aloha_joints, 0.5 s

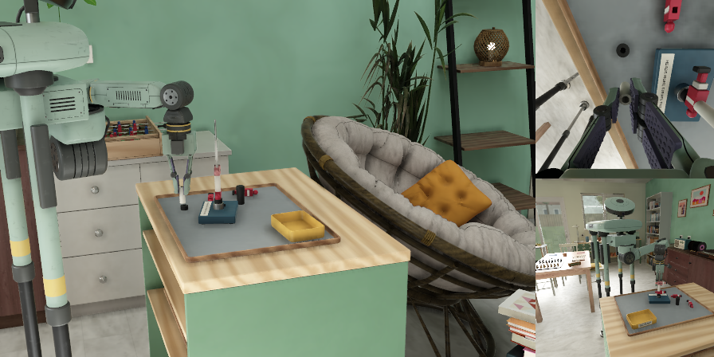R joints -87 101 76 138 71 91 -109, 521 79 87, -1 0 -100, 82 -57 0, 13. Torso joints 619. Base. Camera -270 -1560 615, 52 81 -27, 83 -55 -2
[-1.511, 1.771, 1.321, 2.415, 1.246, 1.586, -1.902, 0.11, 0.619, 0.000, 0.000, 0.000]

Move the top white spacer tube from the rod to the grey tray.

[-1.508, 1.738, 1.427, 2.445, 1.352, 1.534, -1.916, 0.08, 0.619, 0.000, 0.000, 0.000]
